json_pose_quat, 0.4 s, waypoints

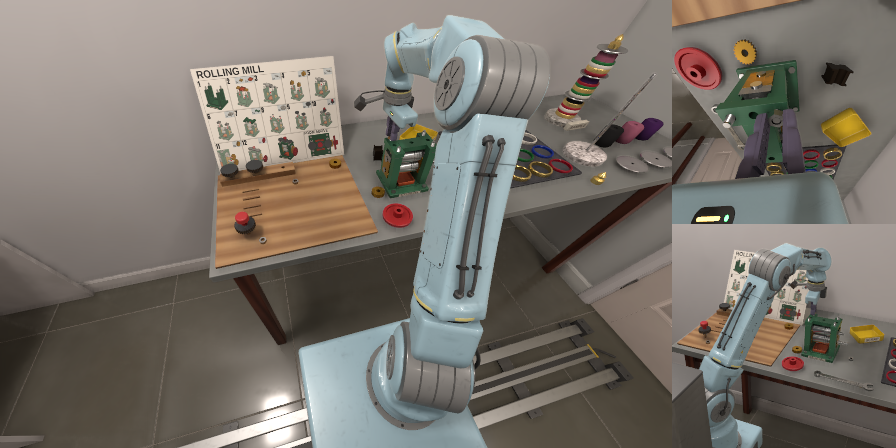R 600 -140 164, 0 0 -100, 100 8 0, 16. Base. Camera 14 166 556, 61 -16 -78, -25 -97 0
{"arm": {"position": [0.600, -0.140, 0.164], "rotation": [0.000, 0.677, 0.736, 0.001], "gripper": 0.016}, "base": [0.000, 0.000, 0.000]}

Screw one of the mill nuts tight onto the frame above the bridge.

{"arm": {"position": [0.598, -0.146, 0.163], "rotation": [-0.002, 0.925, 0.381, 0.004], "gripper": 0.000}}
